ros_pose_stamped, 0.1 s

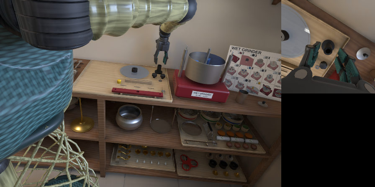R 952 44 99, 0 0 -100, 75 -67 0, 55. Base. Camera -119 -574 581, 69 49 -54, 63 -77 10
pose: {position: {x: 0.9517, y: 0.0439, z: 0.0986}, orientation: {x: 0.912, y: 0.409, z: -0.002, w: 0.002}}
gripper: {position: 0.0553}
base: {forward: 0.0000, left: 0.0000, turn_left: 0.000}

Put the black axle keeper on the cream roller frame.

pose: {position: {x: 0.9506, y: 0.0432, z: 0.0943}, orientation: {x: 0.912, y: 0.409, z: -0.002, w: 0.002}}
